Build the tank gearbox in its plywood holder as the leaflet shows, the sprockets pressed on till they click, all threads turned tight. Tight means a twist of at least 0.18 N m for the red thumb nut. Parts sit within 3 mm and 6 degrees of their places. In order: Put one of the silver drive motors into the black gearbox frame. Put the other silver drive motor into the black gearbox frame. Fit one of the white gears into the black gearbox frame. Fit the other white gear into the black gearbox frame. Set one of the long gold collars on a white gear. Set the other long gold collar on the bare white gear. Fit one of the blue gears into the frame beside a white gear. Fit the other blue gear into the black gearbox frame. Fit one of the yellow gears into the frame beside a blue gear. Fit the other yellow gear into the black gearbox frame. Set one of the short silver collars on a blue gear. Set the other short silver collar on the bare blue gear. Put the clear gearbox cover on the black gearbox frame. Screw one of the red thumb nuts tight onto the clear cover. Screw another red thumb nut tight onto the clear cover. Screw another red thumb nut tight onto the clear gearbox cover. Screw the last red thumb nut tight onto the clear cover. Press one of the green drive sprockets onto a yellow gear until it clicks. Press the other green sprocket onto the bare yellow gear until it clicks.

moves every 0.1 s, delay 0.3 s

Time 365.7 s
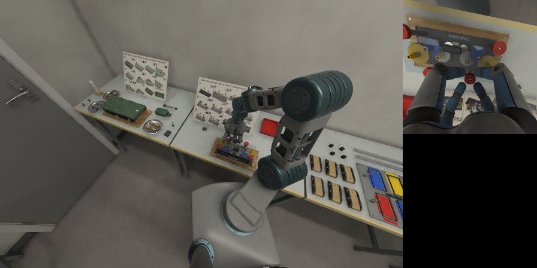C555 R545664359500600500429500571032t500474657i526500657m500525657r475500657e563549310

R500500500500438500500
R500500500500438500500
R500500500500438500500r501500500
R500500500500438500500t500503499i495500498m500495498r506500498
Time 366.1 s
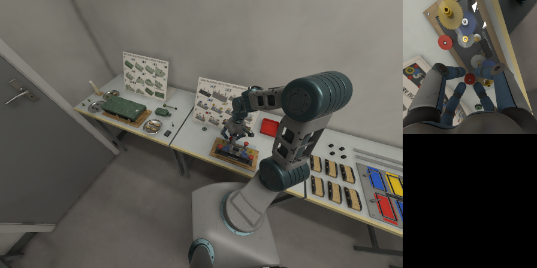C555 R545664359500600500400500500032t500474657i526500657m500525657r475500657e564549310

R500499500500438500500t500504500i496500500m500496500r505500500
R500500500500438500500t500504500e503503497
R500500500500446500500t500503501i497500501m500498501r498500501
R500500499500487500500t500504500i496500500m500497500
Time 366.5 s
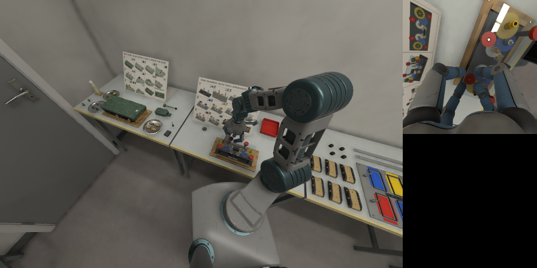C555 R545664359500600499447500415029t500475657i524500657m500523656r477500657e564550310

R500500500500533500500t500505500i496500500m500496500
R500500500500557500500t500500499i495500500m500496500
R500500499501562500500t500502499i497500499m500497499r504500499
R500500500500563500500t500505497i493500496m500493496r509500496
